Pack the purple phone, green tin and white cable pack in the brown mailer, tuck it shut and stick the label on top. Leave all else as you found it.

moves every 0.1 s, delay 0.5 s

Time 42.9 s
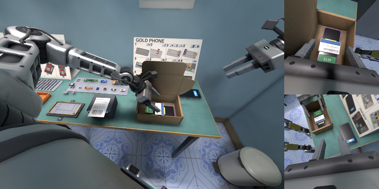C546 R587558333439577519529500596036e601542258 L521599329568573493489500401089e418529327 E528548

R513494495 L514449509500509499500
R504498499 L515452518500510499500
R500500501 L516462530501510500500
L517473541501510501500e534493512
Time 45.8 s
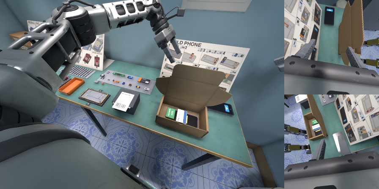C546 R612545323443576531548500587036e610533249 L542558363556576469451500413089e454520335 E528548

R501500499 L501500499 B500500528
B500500514
R502500498 L502500499 B496500497
B486500478
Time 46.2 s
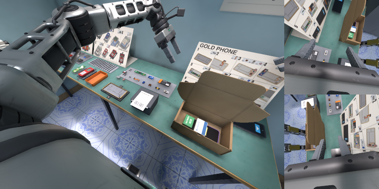C546 R612545323444576531548500587036e610533249 L542558363557576469451500413089e454520335 E528548

B473501461
R500498497 L501498497 B464502450
B463502447
R500500500 B469501454
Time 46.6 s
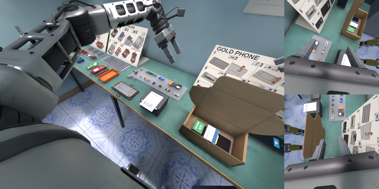C546 R612545323444577531549500587036e610533249 L542558363557576469451500413089e455520335 E528548

B480501470
L499501502
R498501503 L498501503
R499501503
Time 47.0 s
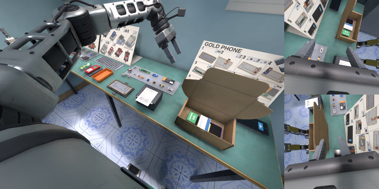C546 R613545323444576531549500587036e610533249 L542558362556576469451500413089e455520335 E528548

hold
hold
hold
hold
